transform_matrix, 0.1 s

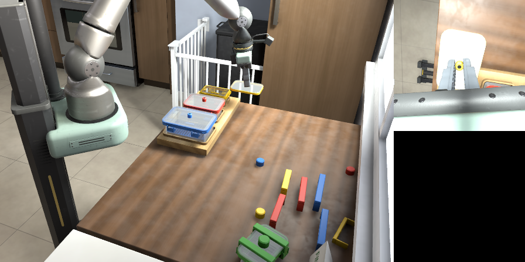R 571 -58 120, 15 -9 -98, -50 -87 0, 12. Base. Camera -36 -1087 686, 31 78 -55, 93 -37 1
matrix: 0.854 -0.497 0.155 0.571 -0.489 -0.868 -0.088 -0.058 0.178 -0.001 -0.984 0.120; gripper: 0.012
base: 0.000 0.000 0.000

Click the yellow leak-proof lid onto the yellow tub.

matrix: 0.860 -0.488 0.148 0.524 -0.481 -0.873 -0.083 -0.018 0.170 0.001 -0.985 0.118; gripper: 0.000
